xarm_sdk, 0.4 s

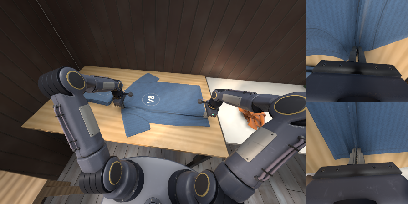R 500 -310 18, 1 0 -100, 100 0 1, 4. L 499 314 17, 0 0 -100, -100 0 0, 5. Base. Head 8 50. Camera 50 11 656, 64 9 -77, 14 -99 0
right.set_servo_cartesian([499.6, -310.3, 17.7, 179.7, 0.0, 89.9])
right.set_gripper_position(28)
left.set_servo_cartesian([498.9, 313.8, 16.6, -179.8, -0.2, -89.9])
left.set_gripper_position(42)
base.move(0.0, 0.0, 0.0)
head.move(8.1, 49.9)

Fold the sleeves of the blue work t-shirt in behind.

right.set_servo_cartesian([509.8, -311.2, 52.2, 177.1, 0.0, 90.3])
right.set_gripper_position(0)
left.set_servo_cartesian([508.6, 314.9, 51.2, -177.2, 0.1, -89.9])
left.set_gripper_position(54)
head.move(7.9, 49.9)
